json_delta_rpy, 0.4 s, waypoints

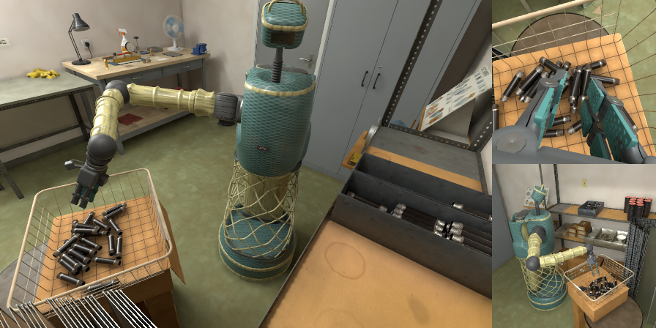R 672 -564 940, 29 -40 -87, -95 -23 -22, 30. Base. Camera 1150 142 1587, -79 -18 -58, -26 96 6

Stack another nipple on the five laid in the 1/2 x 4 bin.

{"arm": {"position": {"x": 28.9, "y": 0.0, "z": -53.4}, "rotation": {"roll": 13.1, "pitch": 23.2, "yaw": 2.3}}, "base": {"forward": -0.1, "left": 0.0, "turn_left": 0.0}}
